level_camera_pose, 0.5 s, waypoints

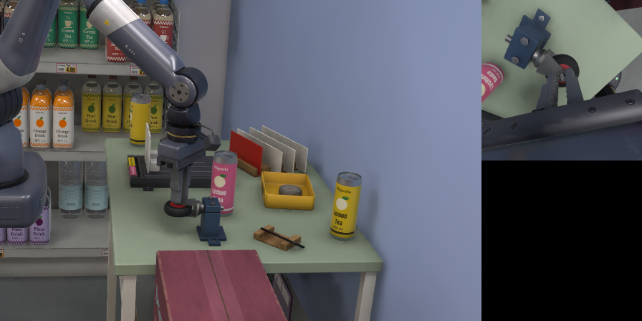R -73 622 1497, 0 100 0, -47 0 -88, 15. Base. Camera 712, 3 34 94, 100 -8 0
R482656624500600500453500412015 B500500500

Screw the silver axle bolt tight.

R481656624500600500443500418000
